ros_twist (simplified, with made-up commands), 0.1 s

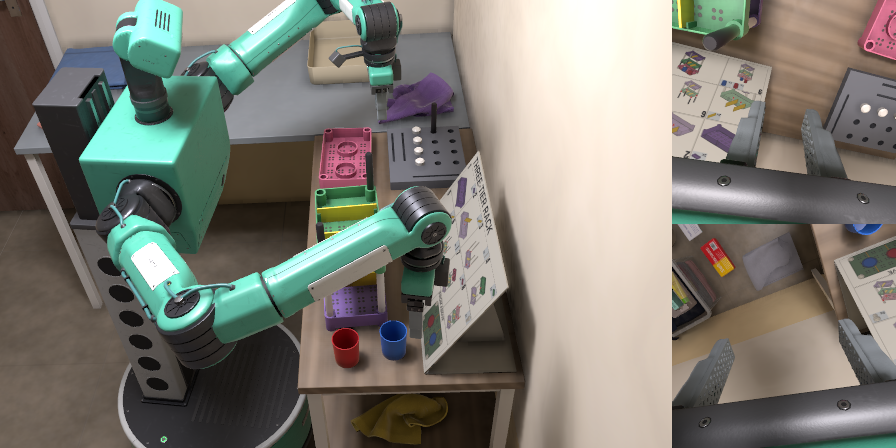R 636 -395 339, -1 0 -100, 6 100 0, 88. L 518 140 378, 1 -1 -100, -20 98 -1, 32. Base. Camera 677 -1195 1269, -15 72 -67, 99 15 -7

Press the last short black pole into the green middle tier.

right_twist: {linear: {x: 0.000, y: 0.000, z: 0.000}, angular: {x: 0.00, y: 0.00, z: 0.00}}
right_gripper: {position: 0.088}
left_twist: {linear: {x: 0.056, y: 0.223, z: -0.041}, angular: {x: 0.00, y: 0.00, z: 0.00}}
left_gripper: {position: 0.032}
cmd_vel: {linear: {x: 0.000, y: 0.000}, angular: {z: 0.00}}
